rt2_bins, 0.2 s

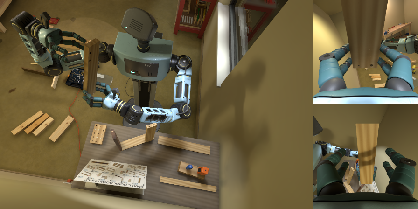R 304 -231 871, 32 95 -8, 89 -27 36, 88, tips 18 -52 131, 19 52 131, -19 52 131, -19 -52 131. L 386 -182 708, -35 -94 7, -88 30 -36, 56, tips 18 34 130, 19 -38 131, -19 -38 131, -19 35 131. Base. Camera 733 99 1441, -41 2 -91, -13 99 8

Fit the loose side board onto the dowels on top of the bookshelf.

0 134 144 127 128 128 128 55 128 128 128 128 128 128 128 128 128 128 128 128 128 128 128 128 128 128 161 128 128 128 128 128 128 128 128 128 128 128 128 128 128 128
